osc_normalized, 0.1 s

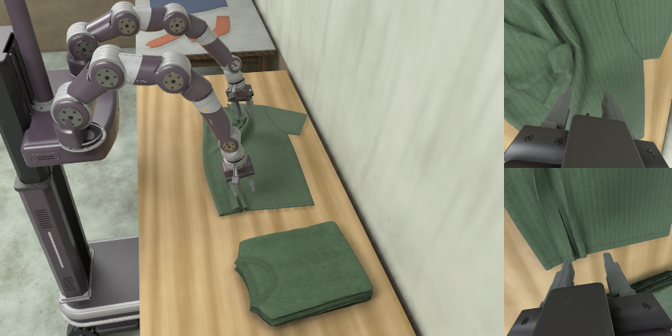R 532 -229 891, 22 0 -98, 98 0 22, 50. L 621 192 890, 25 -16 -95, 80 -51 30, 50. Base. Camera 300 -1291 1955, 18 73 -67, 98 -20 4

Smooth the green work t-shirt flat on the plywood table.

[-0.001, 0.002, 0.006, 0.000, 0.000, 0.000, -0.05, 0.001, 0.002, 0.003, 0.000, 0.000, 0.000, -0.06, 0.000, 0.000, 0.000]
